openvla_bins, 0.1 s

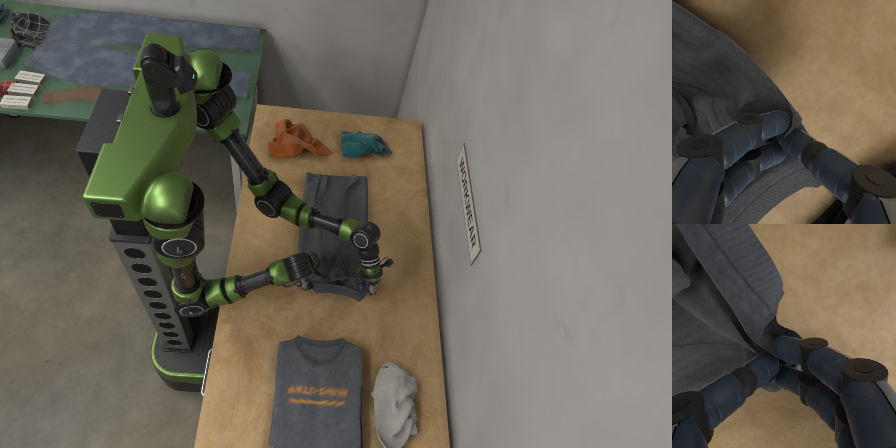R -103 202 1692, -10 56 82, -45 71 -54, 0, tips 0 -12 144, 12 1 145, -12 0 146. L 102 218 1705, -10 56 82, 41 78 -48, 0, tips 0 6 145, 12 -5 147, -12 -5 147. Base. Camera 2432, 10 -56 -82

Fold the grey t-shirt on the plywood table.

129 121 124 128 129 129 0 128 128 128 128 128 128 128 128 128 129 121 125 127 127 126 0 128 128 128 128 128 128 128 128 128 128 128 128
